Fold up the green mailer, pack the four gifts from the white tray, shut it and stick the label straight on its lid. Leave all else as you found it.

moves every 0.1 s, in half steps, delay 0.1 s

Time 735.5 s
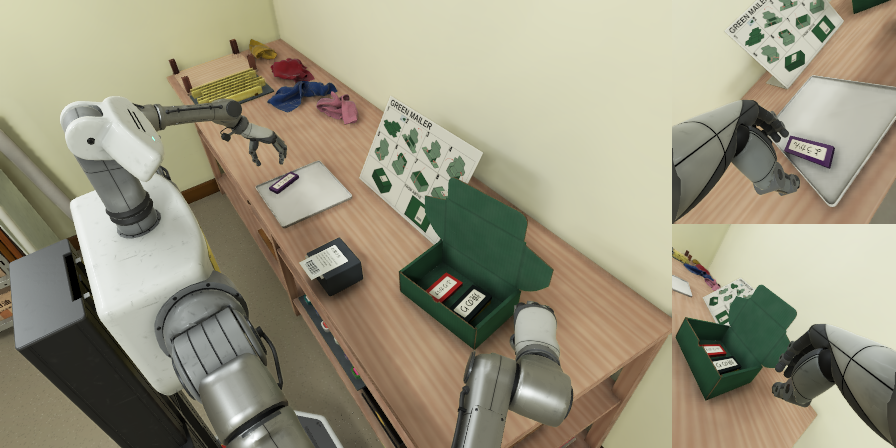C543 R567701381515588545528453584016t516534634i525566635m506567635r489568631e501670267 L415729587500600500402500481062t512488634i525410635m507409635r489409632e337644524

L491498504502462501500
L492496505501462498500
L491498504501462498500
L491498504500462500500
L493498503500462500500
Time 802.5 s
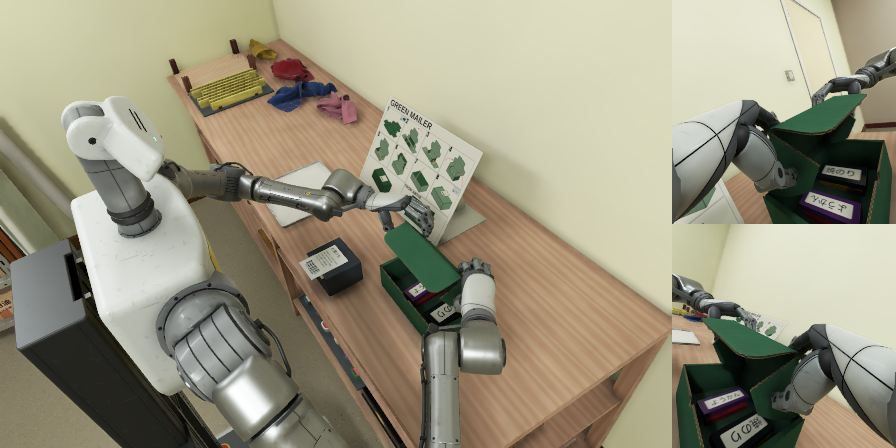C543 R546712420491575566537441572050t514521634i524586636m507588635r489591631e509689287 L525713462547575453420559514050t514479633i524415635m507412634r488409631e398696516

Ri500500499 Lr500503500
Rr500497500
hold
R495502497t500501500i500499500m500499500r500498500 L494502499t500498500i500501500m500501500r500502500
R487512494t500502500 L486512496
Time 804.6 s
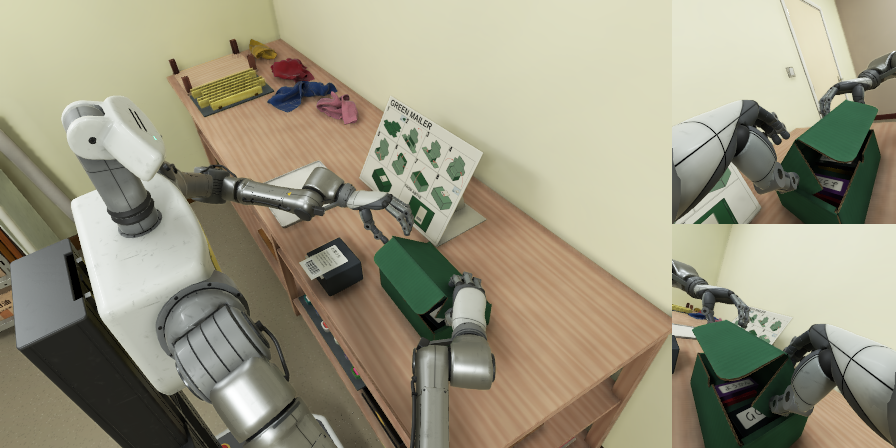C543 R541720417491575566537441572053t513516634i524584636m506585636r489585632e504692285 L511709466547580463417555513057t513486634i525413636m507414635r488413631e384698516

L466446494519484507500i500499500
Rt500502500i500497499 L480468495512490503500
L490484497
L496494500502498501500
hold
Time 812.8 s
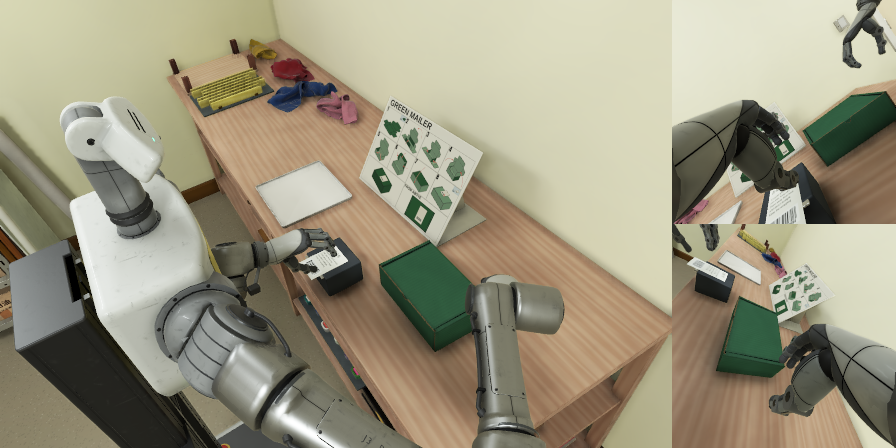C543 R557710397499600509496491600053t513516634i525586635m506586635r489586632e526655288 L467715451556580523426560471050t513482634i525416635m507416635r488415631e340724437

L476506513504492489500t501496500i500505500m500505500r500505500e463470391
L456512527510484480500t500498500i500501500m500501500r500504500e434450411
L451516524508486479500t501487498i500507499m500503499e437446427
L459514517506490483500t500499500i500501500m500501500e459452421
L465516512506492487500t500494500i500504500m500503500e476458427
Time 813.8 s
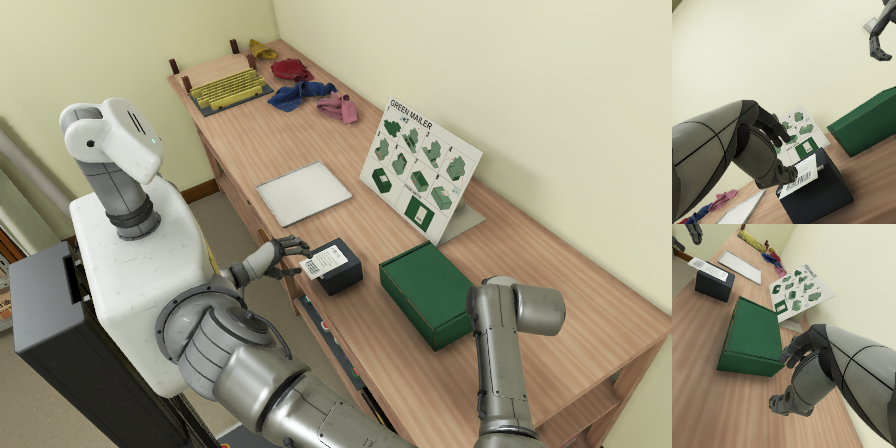C543 R557710397499600509496491600053t513516634i525586635m506586635r489586632e526655288 L449723458570559540448581471036t514475634i525423635m507422635r488422631e314706438

L468536495509502485500t501490498i500505499m500503499e494490571
L484520492506500490500t500500501i500501500m500500501r500501500e500498535
L491508495t500499500i500501500m500501500r500501500
Lt499504501i500498501
hold
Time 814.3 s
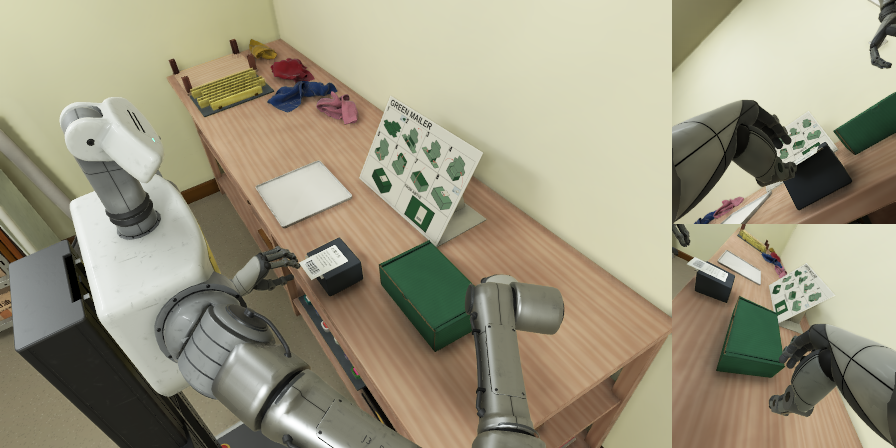C543 R557710397499600509496491600053t513516634i525586635m506586635r489586632e526655288 L444729457576550543457587475031t515472634i525426635m507424635r488424631e313704448

hold
hold
hold
hold
R500498500 L502500501
hold
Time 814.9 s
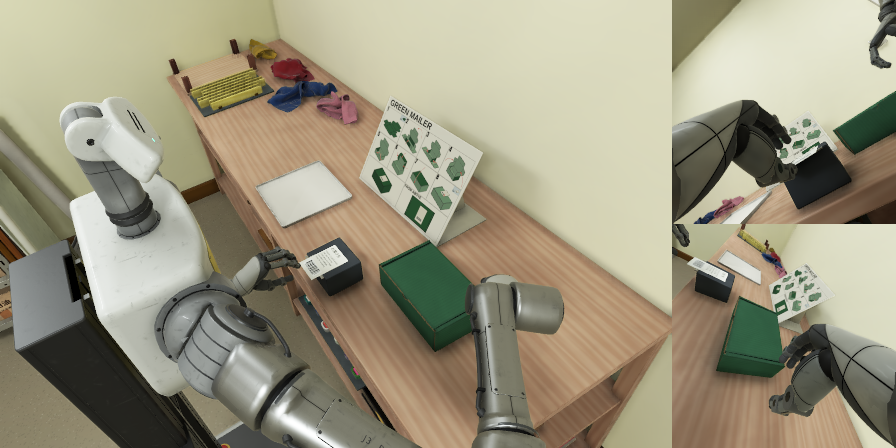C543 R557710397499600509496491600053t513516634i525586635m506586635r489586632e526655288 L444729457575550543457587475032t515473634i525425636m507425635r488424631e313704448

hold
hold
R497498501 L514508511t500499500i500502500r500502500
L533518520t500496499i500503499r500503500
L538520523t501492499i500505499m500501500
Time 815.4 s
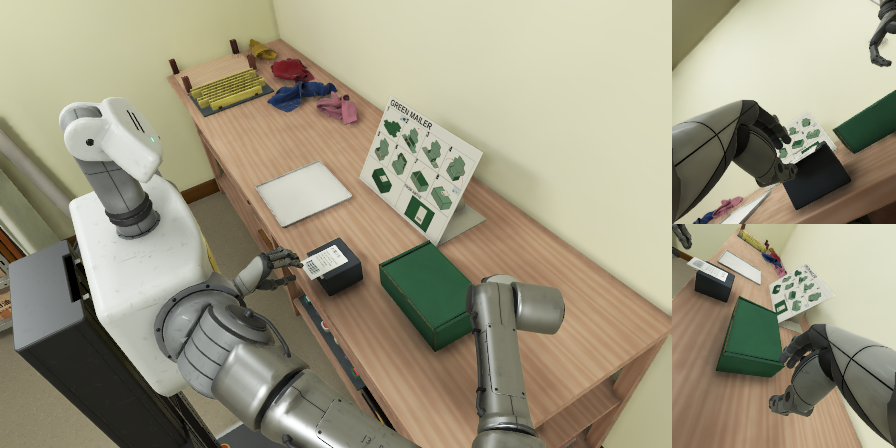C543 R557710397499600509496491600053t513516634i525586635m506586635r489586632e526655288 L448731459576550543457587475030t515472634i525426636m507425635r489426631e316708449

L534518521t500497500i500504500m500502500r500502500
L529512518t500499500m500504500r500503500
L523508516m500504500
L513504510t500499500i500501500m500499500
Lt500494499i500504499m500500499
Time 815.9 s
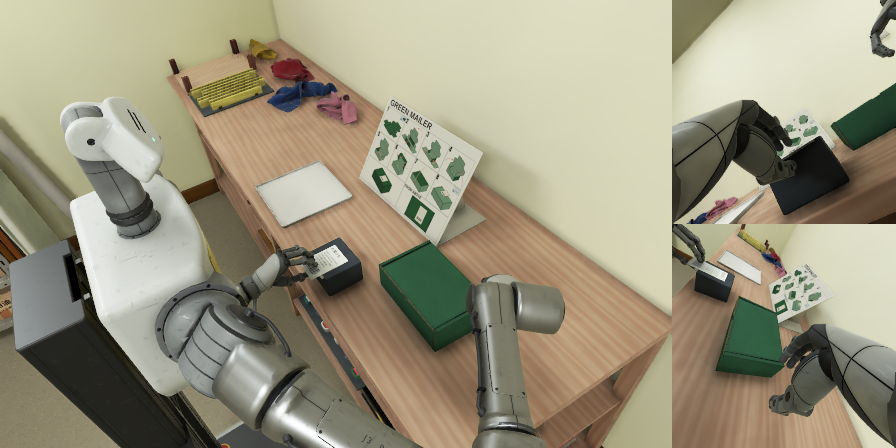C543 R557711397499600509496491600053t513516634i525586635m506586635r489586632e526655288 L455735463576550543457587475023t515468634i525430636m506429635r489430631e323713451

Lt500502500i500501499m500499500
Lt500499499i500503499m500502500r500504500
Lt500502501i500500501m500499501r500502500
Lt500498501i500502501m500503501r500504500
Li500503501m500504501r500505500
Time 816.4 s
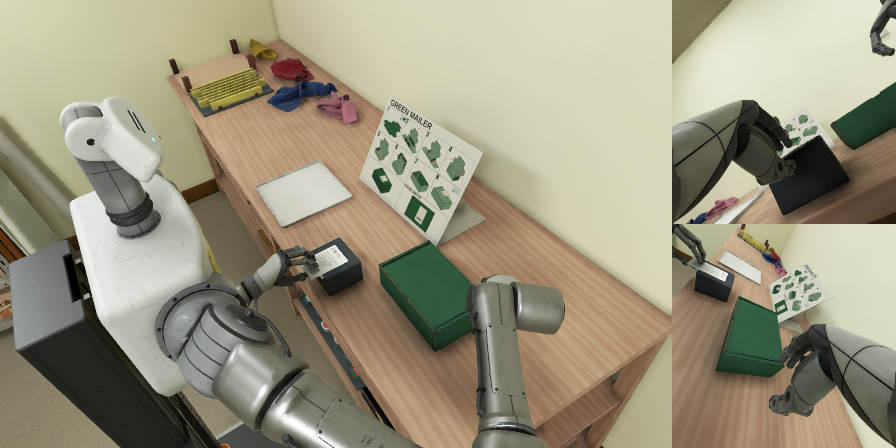C543 R557711397499600509496491600053t513516634i525586635m506586635r489586632e526655288 L455735463575550543457587475020t516467634i525433636m507428635r489433631e323713451

Lt501496500i500506500m500505500r500505500
Lt501495500i500506500m500506500r500505500
Lt501495500i500506500m500506500r500505500
Lt501496500i500506500m500506500r500505500
Lt501496500i500506499m500506499r500506500
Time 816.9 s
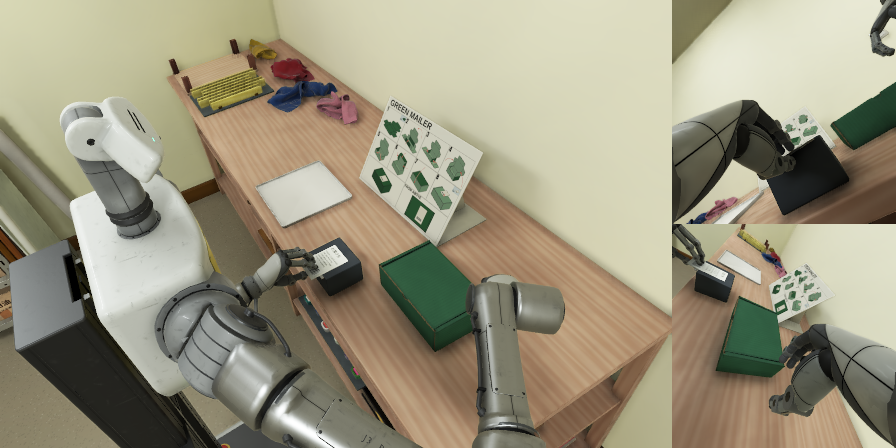C543 R557711397499600509496491600053t513516634i525586635m506586635r489586632e526655288 L455735463575550543457587475006t517461634i525440636m506437636r489441632e323713451

Lt501496500i500501499m500506499
Lt500499500m500505500
Lt500499500i499503499m500499500
Lt500495498i499506499m500501499r500502499
Lt501491497i499507498
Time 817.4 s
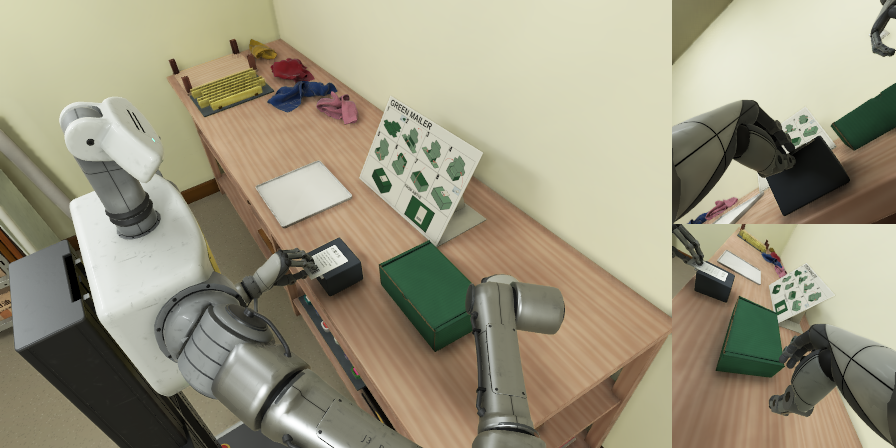C543 R557711397499600509496491600053t513516634i525586635m506586635r489586632e526655288 L455734463576550543457587475003t517460635i525442636m507441635r489444632e323713451

Lt501492497i499506498m500502499
Lt500494498
Lt500495499m500502499r500503499
Lt500495499
Lt500495499
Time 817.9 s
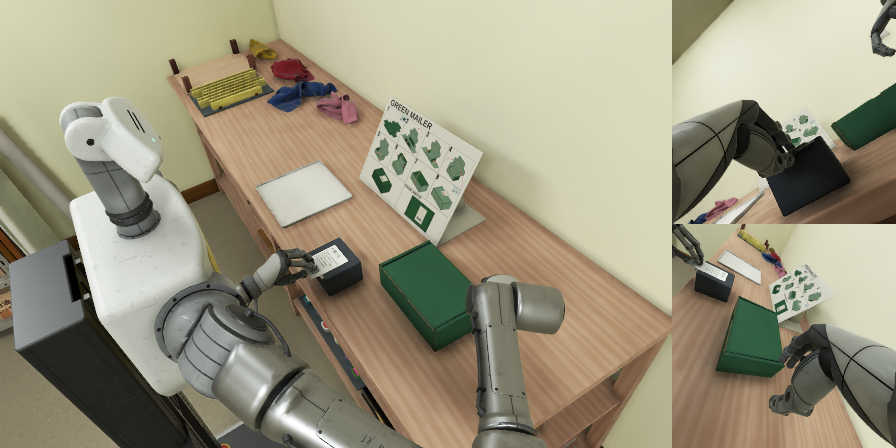C543 R557711397499600509496491600053t513516634i525586635m506586635r489586632e526655288 L455734463576549543457587475000t517458634i525442636m507441635r488444632e323713451

L500500500
L500488500e499500490
L502476501e497498486
L503466502t500494499e497498486
L502462504t500494498e497500486
L504458505t501492497i499503499e498502485
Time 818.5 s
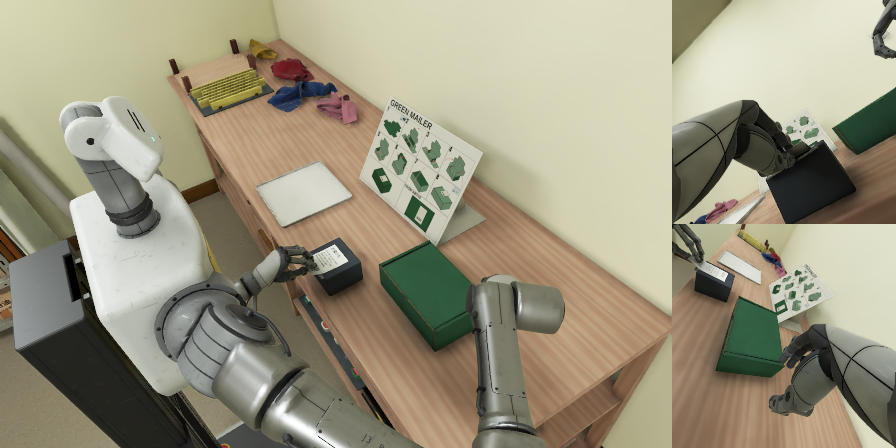C543 R557710397499600509496491600053t513516634i525586635m506586635r489586632e526655288 L456729463575550543456587475000t517458635i525445635m507443634r488446631e322712448

L504454505t500494498i499505499m500501500e498502480
L502446504e499502474
L502440504t500494498e501502468
L498436499e500500461
L496438500e500500458
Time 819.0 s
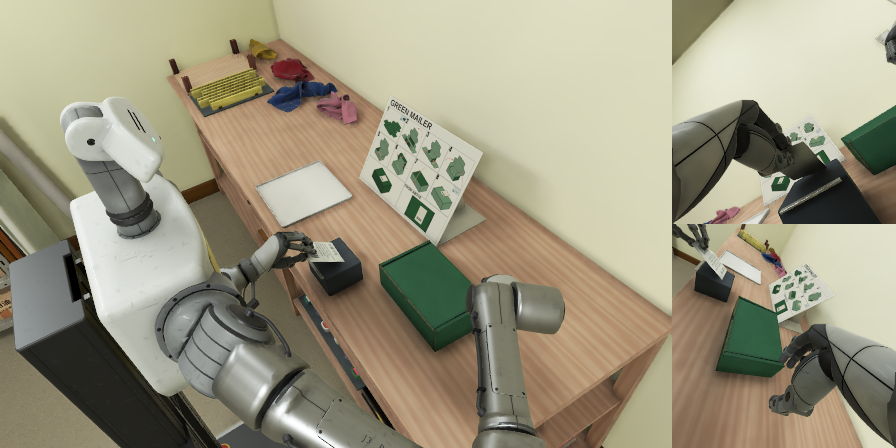C543 R557710397499600509496491600053t513516634i525586635m506586635r489586632e526655288 L458716464575550543456586475000t517458634i525446635m507442635r488446631e322713440

L494458499e500500469
L496478500e502502485
L497492501e502502497
Le503502499
R497498501
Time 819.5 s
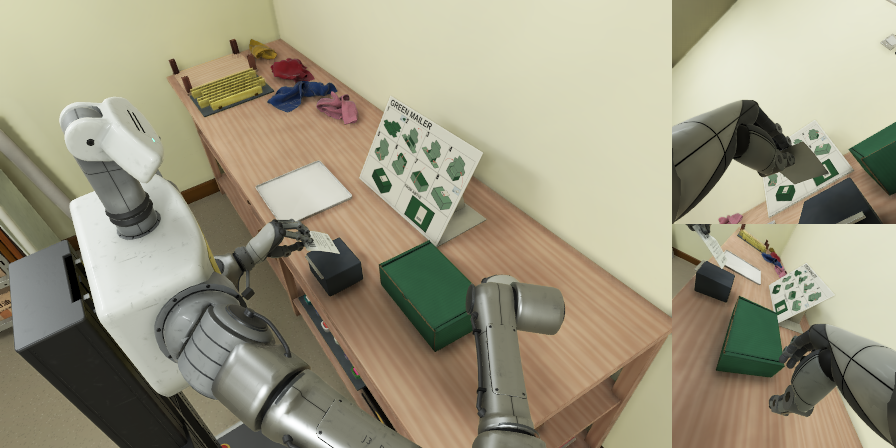C543 R557711397499600509496491600053t513516634i525586635m506586635r489586632e526655288 L457708464575550543456587475000t517458634i525446635m507442635r488446631e322713435

hold
R496500507498498499500 L504498500
R487504541492486498500 L538496499497500498500
R477512577485472498500 L574492500493500496500
R474516597480466498500 L598492501491500495500e615562453
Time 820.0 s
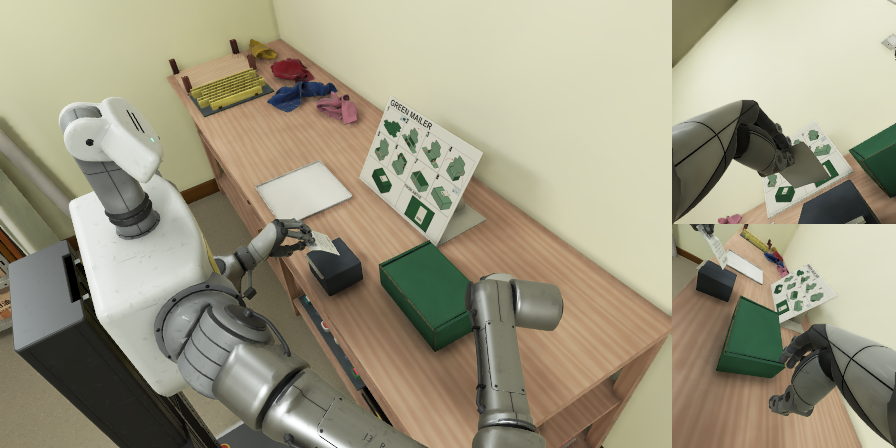C543 R556711402500600505490495599054t513516634i525586635m506586635r489586632e531659297 L462708464576550542458587474000t517458634i525446635m507442635r488446631e331719429

R476514593483468497500 L600490500491500495500t500494498i499504498m500502499e615558499
R481504559490480497500 L597490498491500495500e611552544
R487498522497492498500 L594490496493500496500e611544572
L595488494493498496500e613534587
L596490492493498496500e618524592
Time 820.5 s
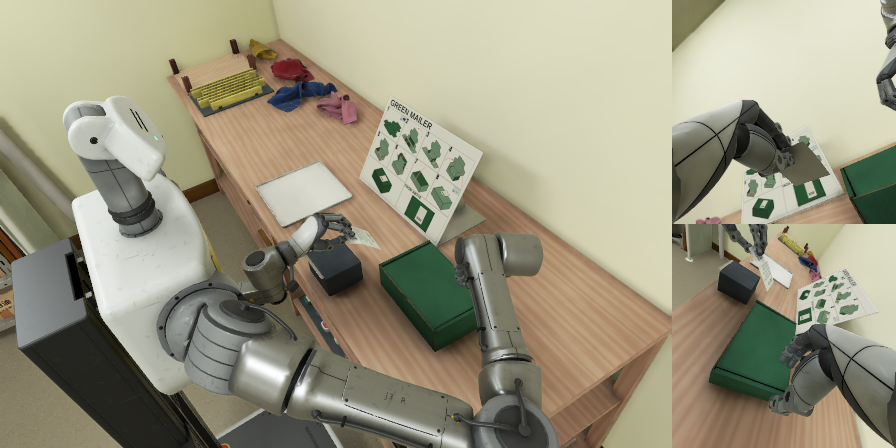C543 R552714417501600495471505596054t513516634i525586635m506586635r489586632e537661313 L489706464578549539461586468000t517458634i524446635m507443635r488446631e361731440

L595494490492500498500e616514591
L592498483492500498500t500494498e615504584
L584502469t500494499e613494573
L577506453498500499500e609488556
L572510443e596490516
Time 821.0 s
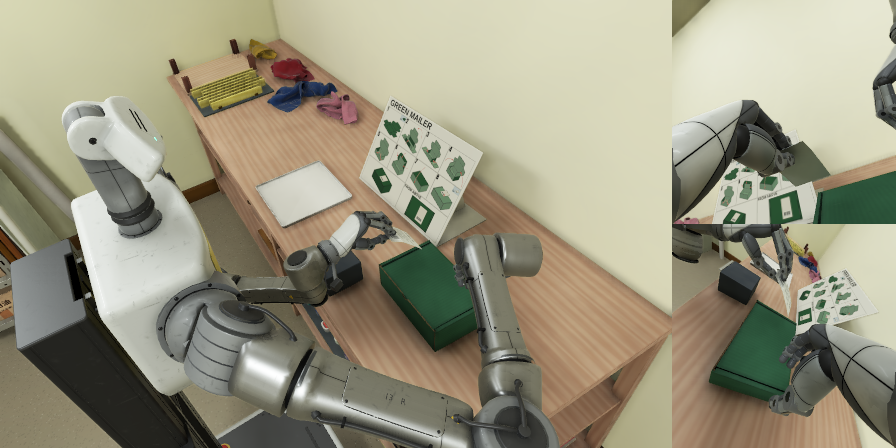C543 R552714417501600495471505596054t513516634i525586635m506586635r489586632e537661312 L514706458579549537464586463000t517458634i524446635m507443635r488446631e390732459

L570512437t500494498m499503499e586494477
L566514437t500495498e575496461
L559512445t500495498
L538508464t500494498m500502499
L518502483t500494498
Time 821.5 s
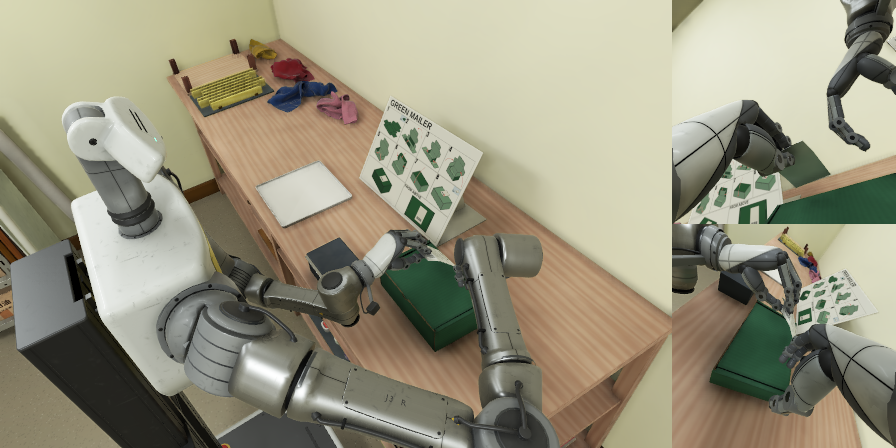C543 R552714417501600495471505596054t513516634i525586635m506586635r489586632e537661312 L532709443579549537464586463000t517458634i524446635m506443635r488446631e408730452

L503500495t500494498
Lt500494498
Lt500494498
Lt500494498
L497500501t500494498
R493500508 L494512499t500494498
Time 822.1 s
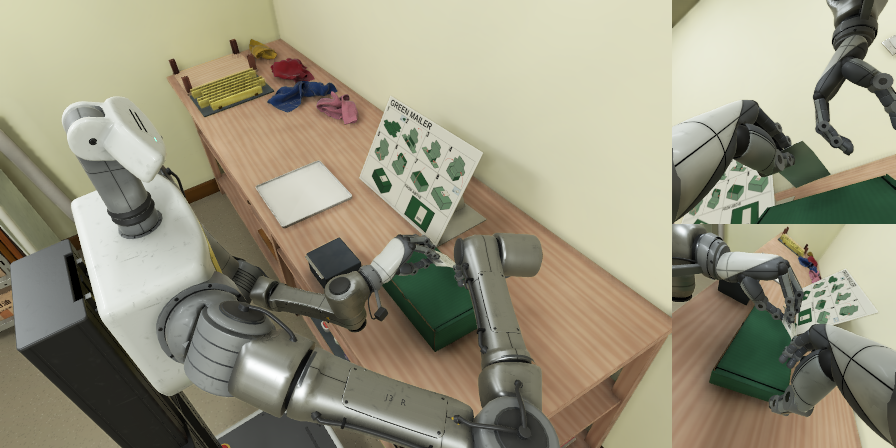C543 R552714417501600495471505596054t513516634i525586635m506586635r489586632e537661312 L533710442579549537464585463000t517458634i524446635m506443634r488446631e408730451

R489502514 L490524497t500494498
R483504525 L484530495499498502500t500494498
R479506532 L483532494498498503500t500494498
R475512541 L479532492497500505500t500494498
R474516547 L477532491496500507500t500494498
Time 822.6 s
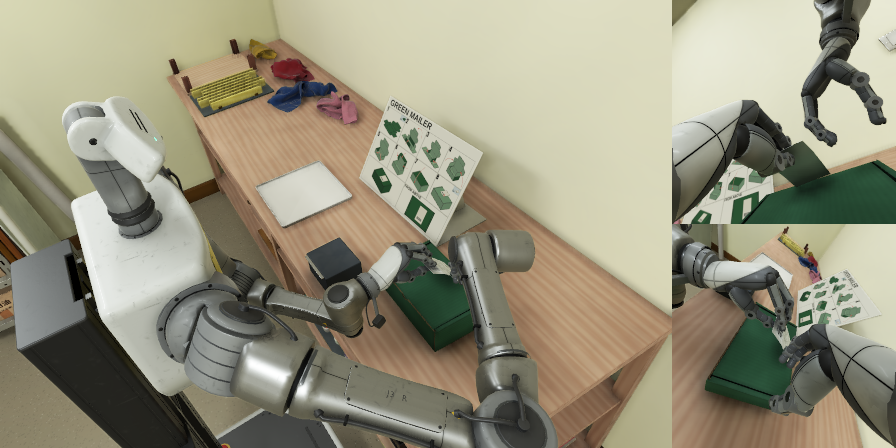C543 R549716423501600495471505596054t513516634i525586635m506586635r489586632e537664318 L531717440578551537463585461000t517458634i524446635m506443634r488446631e405731450

R472520551500498500500 L479532492495500509500t500494498i499505498
R473524549 L481530493496500511500t500494498
R475528541 L485528493496500511500t500494498
R480530533 L489524496494500510500t500494498
R485532521 L492516498t500493498
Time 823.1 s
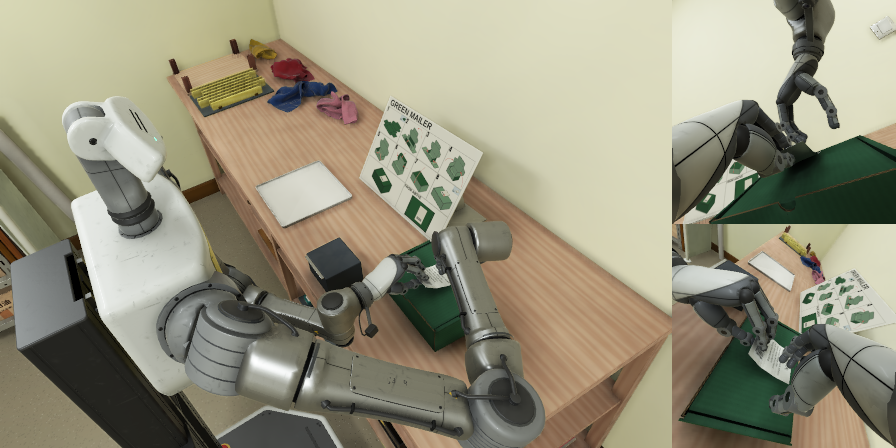C543 R543722434501600495470505595054t513516634i525586635m506586635r489586632e537670328 L526725438573559535456579458000t517459634i525447635m506443634r488446631e400732447

R490532513 L494508499t500493499i499504499
R496532507 L496504500t500493499
R496530502 Lt500494498
R496518500 Lt499494498
R498516496 Lt500493498
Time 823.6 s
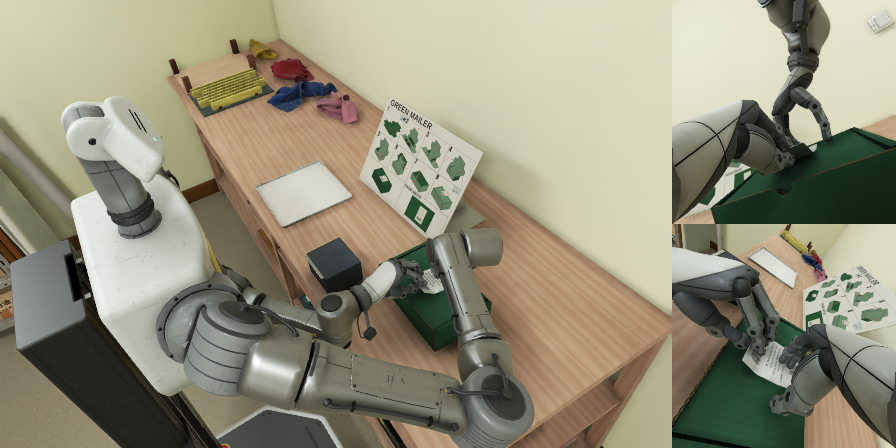C543 R541729437501600496470504595052t513516634i524584635m506585635r489586632e536674330 L525727438572561534454578457000t517459635i524447635m506443635r488446631e399732446

Lt500493498
Ri501502501m500502501 Lt500493498
Lt500495498i499503499
Ri501503502 L499496502499500502500t500498500i500501500m500501500r500501500
Rm500503501 Lt500501500i500499500m500499500r500499500
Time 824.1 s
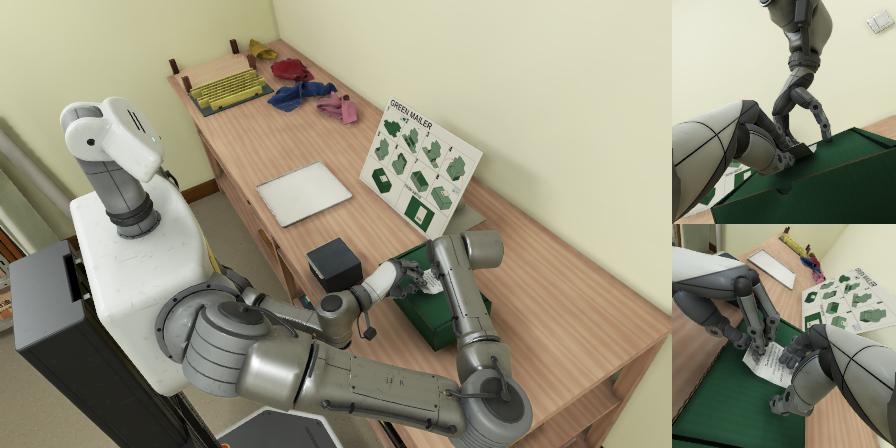C543 R541729437501600497470503595052t513516634i525584635m507584635r489586632e536674330 L525727438572561534454578457000t517459635i524447635m506443635r488445631e400732446

L498496503499500502500
Ri500504501 L498496503499500502500t500499500i500501500m500500499r500501500
L498494503499500502500i500498500m500499500r500501500
R497516498i500505500m500503501 L498494503499500502500t500498499i501493502r500499500
L497494505499500502500t500502499i500493501m500495501r500495500
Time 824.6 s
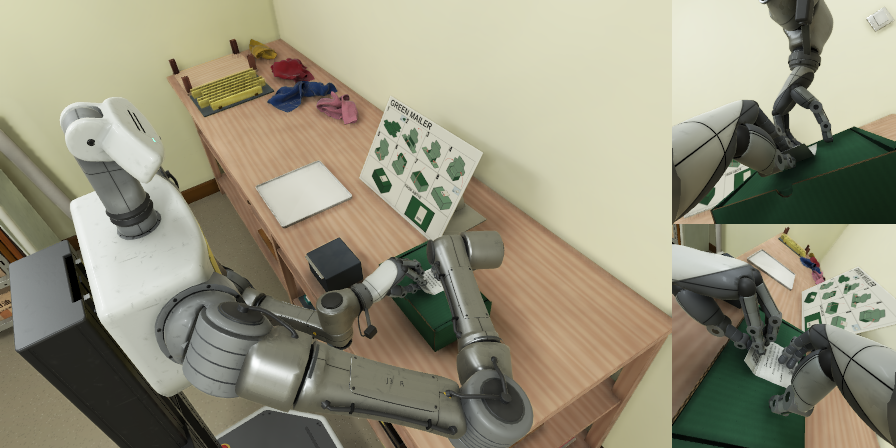C543 R542729437500600498470502596052t513516634i525584636m506585635r489586632e536674330 L526727438571562533453577457001t516462636i524448635m506443634r488445632e400732446

L497496505499500502500t499505498i501486501m500491500r500489500
L498496503499500502500t499506498i501486501m500492501r500489500
Ri500505501 L496496502t500499498i500498499m500500501r500497500
Ri500506501 L489496498499500502500t500499498i500500499m500500501r500498500
L483496494498500503500t500500499i500500499m500498500r500497500
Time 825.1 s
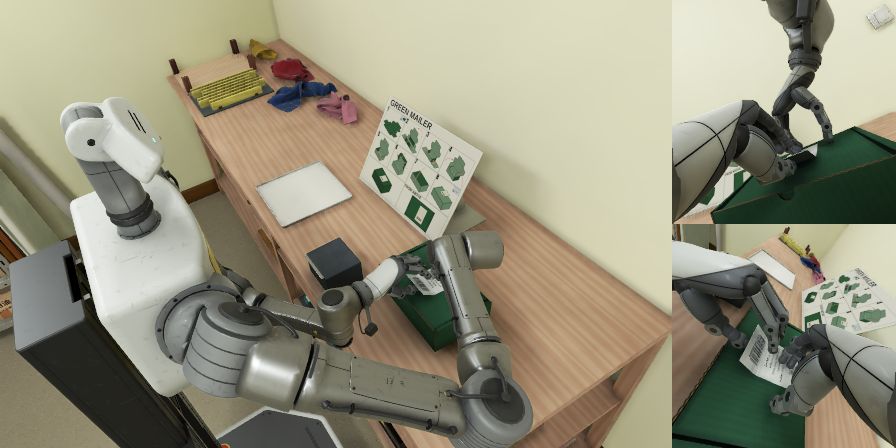C543 R542729437501600498470502595052t513516634i525584635m506585635r489586632e536674330 L526727438570564533452576456018t515469634i525434636m506436636r488435632e400732445

L479492492498500503500t500503499i500494500m500494500r500494500e490502494
L477490491498500503500t500501499i500496500m500496500r500497500e490500494
Rm499504502 L478494489497500505500t500502499i500496500m500496500r500496500e489502491
L478494487497500505500
Ri499503500 L478492487497500505500t500503500i500497500m500496500r500496500
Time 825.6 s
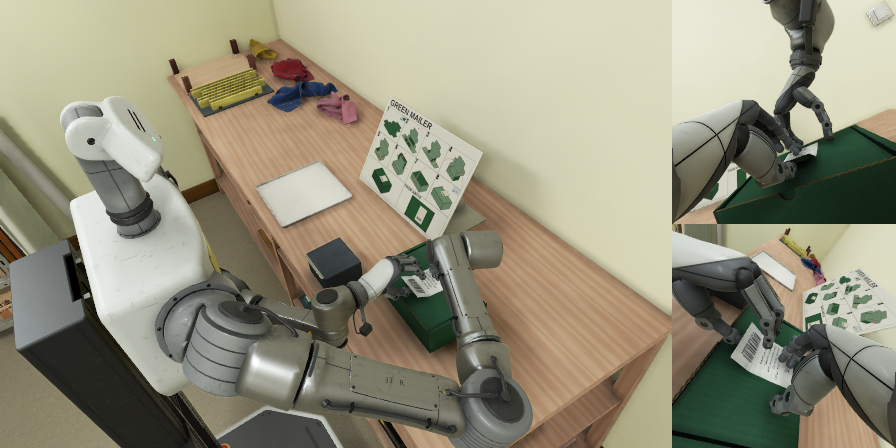C543 R541729438500600498470502595054t513516634i526588636m507585635r489586632e536674330 L522727437567567532449573454025t515471633i525430635m506430636r488430631e397733444

Ri498502500 L478492489i500498500
Ri498501500 L482492491498502503500
Ri498499500 Li500499500
Lt500502500
Ri498498500
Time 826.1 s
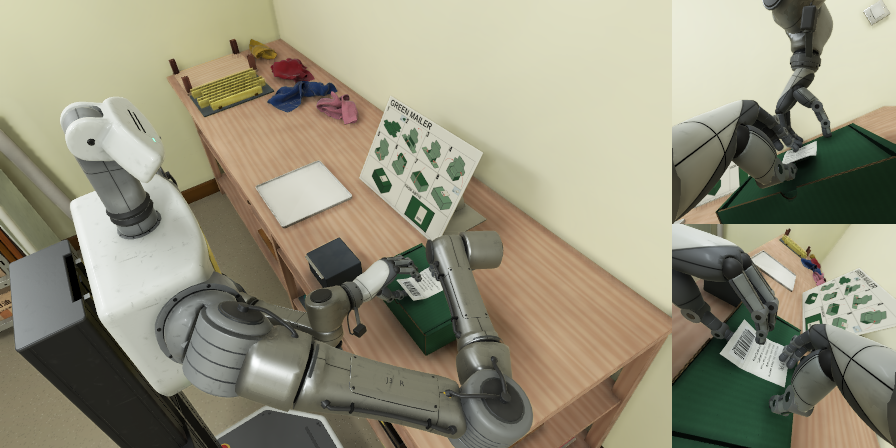C543 R541729438500600498470502595055t513516634i525589636m507585635r489586632e536675330 L519726436566569531447571454030t515473634i525428635m506427636r488426632e395733442

R500516496 L495496497
R494518494i499497500m499505503 Lt500498500
R487522490494502499500i499496500 Lt500497500
R482524487i500496500
R479526485i501495500 L497498501
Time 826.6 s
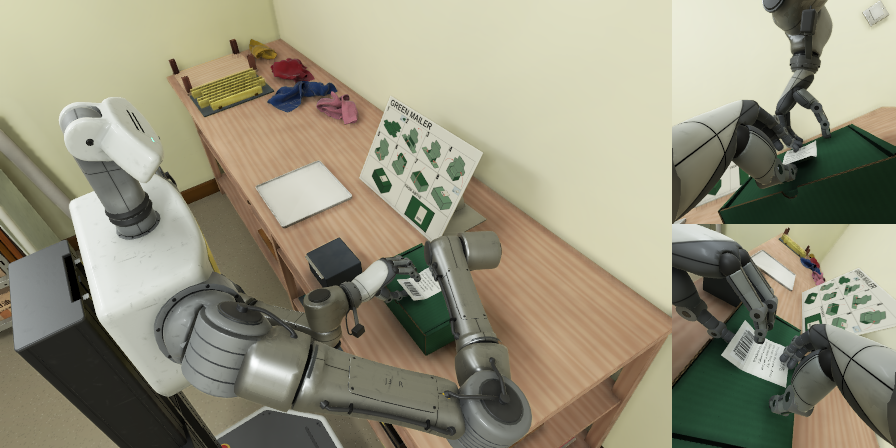C543 R540729437501600499471502596055t513516634i523588635m505585635r489586632e535675328 L519726435566569530447571454029t515473634i525427635m506427636r488426632e395733442

R480526486i501495500 L494498499
L490498497i500499500
R491526492i501496500 L489498496
Rm502504503 L488498497t500501500m500499500r500499500
Ri502498500m503504503 L488498497
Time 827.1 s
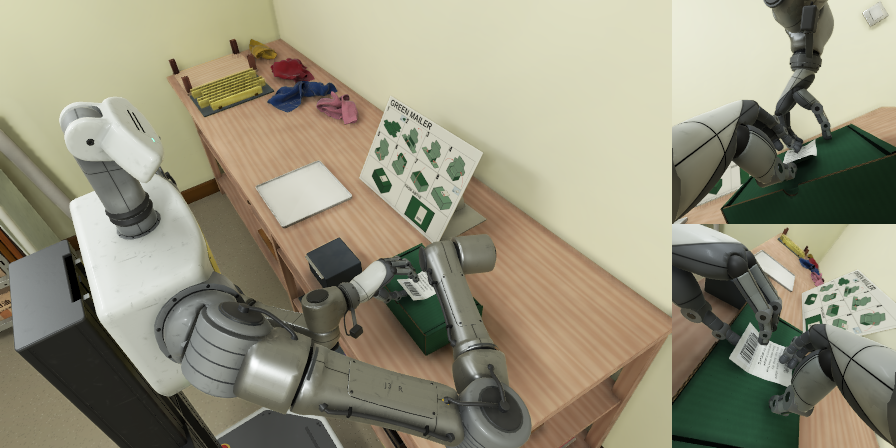C543 R538729436502600499471501596053t513516634i524585635m504586635r489586632e535676327 L517726434566569530447571454029t515472634i525427635m506427636r488426632e393733441

L488498497i500499500
Rm503504503 L489498496
R492526493490500501500i501500500m503504503 L487498494t500501500m500499500r500499500
L487498494
Ri500501501 L488498497
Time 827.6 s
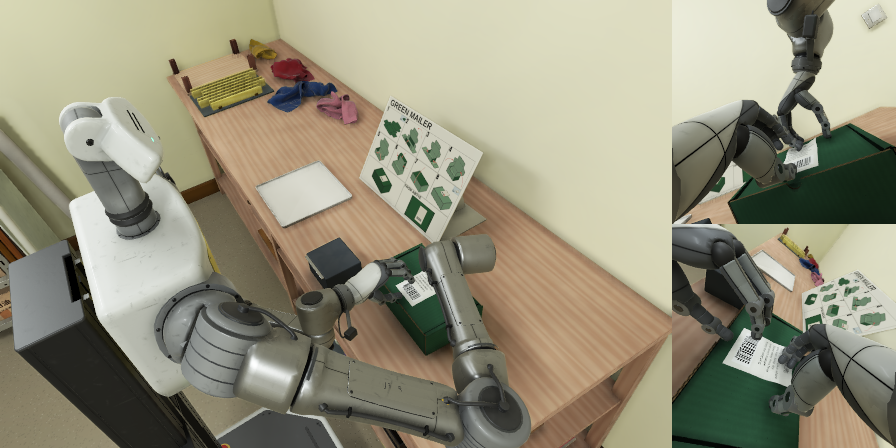C543 R538729436502600499472501596052t513516634i525583635m506585635r489586632e535676327 L514725433566569530447571454031t515473634i525426635m506426636r488425632e390734440

Ri500502501
Rm502505504 L497500501
hold
Ri500503501
R495526492m501506503
